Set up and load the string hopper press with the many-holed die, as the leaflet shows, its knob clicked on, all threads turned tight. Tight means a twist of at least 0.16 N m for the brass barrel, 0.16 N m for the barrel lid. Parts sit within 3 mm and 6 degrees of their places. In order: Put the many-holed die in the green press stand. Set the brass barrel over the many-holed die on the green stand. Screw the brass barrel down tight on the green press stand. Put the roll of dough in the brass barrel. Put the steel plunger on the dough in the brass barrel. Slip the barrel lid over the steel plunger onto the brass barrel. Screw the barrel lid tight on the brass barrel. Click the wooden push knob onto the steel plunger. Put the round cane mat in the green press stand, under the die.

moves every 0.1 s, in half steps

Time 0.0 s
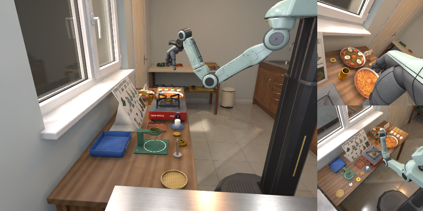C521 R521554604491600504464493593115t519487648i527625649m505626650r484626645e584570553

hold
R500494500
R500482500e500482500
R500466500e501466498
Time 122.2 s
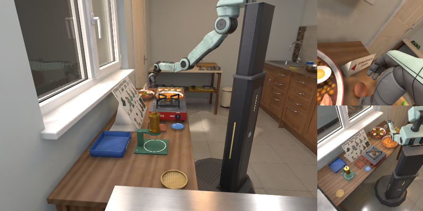C521 R480623726499600503461497592058t519517649i531595650m508594650r486548580e556555636

hold
hold
hold
hold
R499500502
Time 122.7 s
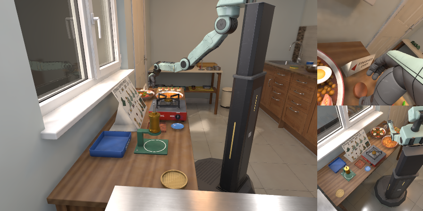C521 R480623726499600504461496592058t519517649i531595650m508594650r486548580e556555636

hold
hold
R500502500
R497512500
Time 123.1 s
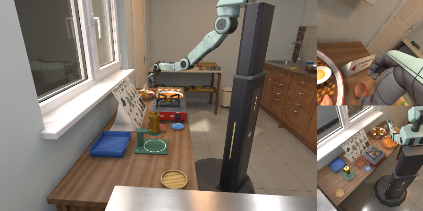C521 R480623726499600504461496592058t519518649i531595650m508594650r486548580e556554636

R497524500t500502500i500498500m500498500
R499534502t500506500i500495500m500495500
R499538502t500509500i500492500m500491500
R500534500t500511500i500490500m500490500
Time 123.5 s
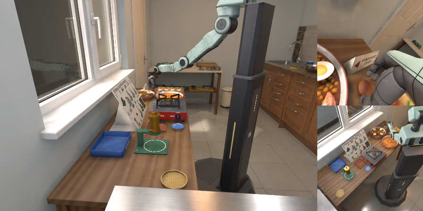C521 R480631726499600503461497592048t519522649i531590650m508589650r486548580e554551638

R500524500t500506500i500493500m500497500
R500512500500502500500t500507499i500496499m500496499r500500499
Rt502519495i499491497m500490496r500500497
Rt503531490i498485496m500484494r500500496
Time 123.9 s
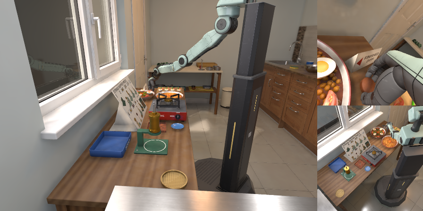C521 R480634726499600503461497592037t519529648i531584649m508584650r486549579e553549640

Rt503532489i498484496m499484494
Rt503532489i498483496m499483494r500500497
Rt503532490r500500497
Rr500500497
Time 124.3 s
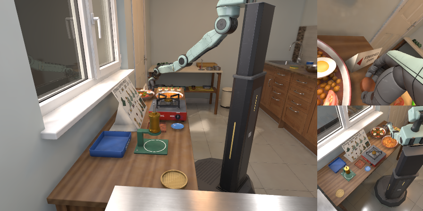C521 R480634726499600503461496592035t520530648i531584650m508584649r486549574e553549640

Rm500483494r500501497
R500496500r500501497
R500474500500498500500
R501448498500496500500r500501497
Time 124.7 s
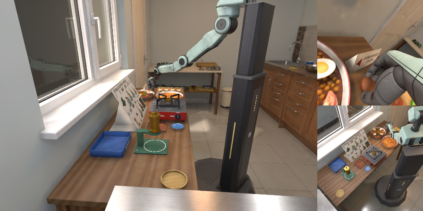C521 R480631726499600503461496592035t520530648i531583650m508584649r486550571e554551639

R501428496500492500500
R499416494500490500500
R497406490500488500500r500502498
R497402485498486499500
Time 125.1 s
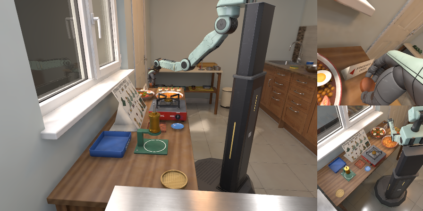C521 R480613725498600504454496589035t520530648i531583650m508584649r486551568e558557635

R494398478498486499500
R492398471500486500500
R491404460500486500500
R488408450498486499500
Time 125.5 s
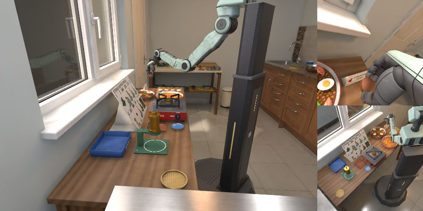C521 R478591718498600504445495584035t520530648i531583650m508584649r486552567e558558634

R486414443498486499500
R483418434497486500500
R482428425498486499500
R482436420498486499500
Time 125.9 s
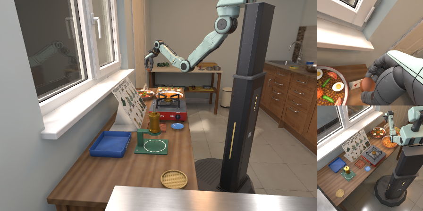C521 R475573704497600504437495577035t520530648i531583650m508584649r486552567e555558630

R479448410498486499500
R478456404498486499500
R478466402498486499500
R477474400497486498500
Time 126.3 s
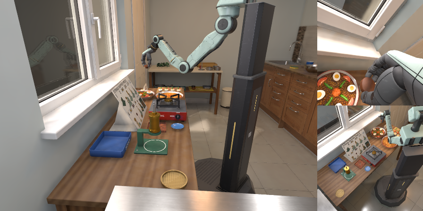C521 R470563683497600504429495570035t520530648i531583650m508584649r486552567e552560623

R476482397497486498500
R476486397498486499500
R477492396498486499500
R477496396497486500500
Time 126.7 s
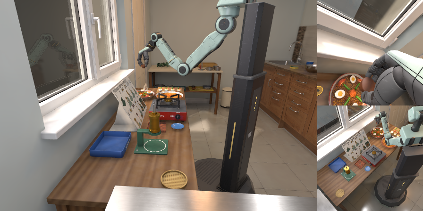C521 R465560660497600503422496562035t520530648i531583650m508584649r486552567e549562614

R480498396497486500500
R483496395500486500500
R486496395500486500500
R487498396498486499500
